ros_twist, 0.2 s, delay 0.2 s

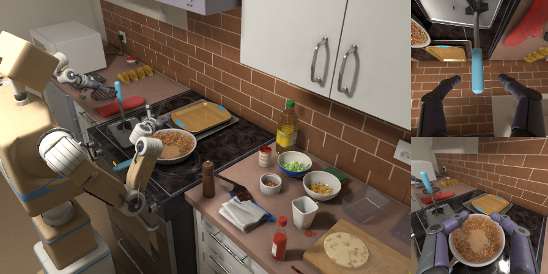R 488 -72 1183, 75 62 -25, 64 -77 0, 40, tips 0 -28 146, 0 28 146. L 484 342 1172, 83 3 -56, -3 100 0, 72, tips 0 44 146, 0 -44 146. Base. Camera -212 -1190 1946, 54 63 -56, 75 -66 -3

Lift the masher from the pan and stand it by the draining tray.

right_twist: {linear: {x: -0.001, y: 0.002, z: 0.001}, angular: {x: 0.00, y: 0.00, z: 0.00}}
right_gripper: {position: 0.040}
right_thumb: {thumb_x: 0.000, thumb_y: 0.000, thumb_z: 0.000}
right_index: {index_x: 0.000, index_y: 0.000, index_z: 0.000}
left_twist: {linear: {x: -0.054, y: 0.091, z: 0.060}, angular: {x: 0.00, y: 0.00, z: 0.00}}
left_gripper: {position: 0.072}
left_thumb: {thumb_x: 0.000, thumb_y: 0.000, thumb_z: 0.000}
left_index: {index_x: 0.000, index_y: 0.000, index_z: 0.000}
cmd_vel: {linear: {x: 0.000, y: 0.000}, angular: {z: 0.00}}
